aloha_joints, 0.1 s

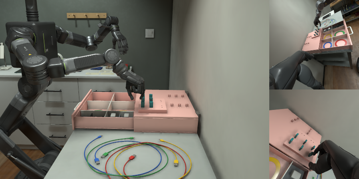R joints 62 52 -57 84 -127 61 -150, 605 -338 956, 6 0 -100, 100 1 6, 14, tips 15 27 124, 15 68 126, 6 44 72, -10 40 65, -22 39 57. L joints 60 49 -32 107 84 -90 -10, 458 214 1085, 0 0 -100, -57 82 0, 96, tips 15 12 123, 21 -106 124, 4 -106 125, -13 -107 122, -28 -104 102. Torso joints 328. Base. Camera 641 -1363 1324, -4 95 -31, 100 4 0
[1.042, 0.854, -0.564, 1.861, 1.472, -1.563, -0.172, 1.00, 0.015, 0.012, 0.123, 0.021, -0.106, 0.124, 0.004, -0.106, 0.125, -0.013, -0.107, 0.122, -0.028, -0.104, 0.102, 1.088, 0.903, -1.000, 1.469, -2.218, 1.067, -2.624, 0.15, 0.015, 0.027, 0.124, 0.015, 0.068, 0.126, 0.006, 0.044, 0.072, -0.010, 0.040, 0.065, -0.022, 0.039, 0.057, 0.328, 0.000, 0.000, 0.000]

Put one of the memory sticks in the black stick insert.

[1.041, 0.855, -0.563, 1.864, 1.473, -1.563, -0.171, 1.00, 0.015, 0.012, 0.123, 0.021, -0.106, 0.124, 0.004, -0.106, 0.125, -0.013, -0.107, 0.122, -0.028, -0.104, 0.102, 1.149, 0.826, -1.003, 1.335, -2.204, 1.072, -2.688, 0.15, 0.015, 0.027, 0.124, 0.015, 0.067, 0.126, 0.006, 0.044, 0.074, -0.010, 0.040, 0.065, -0.021, 0.039, 0.059, 0.328, 0.000, 0.000, 0.000]
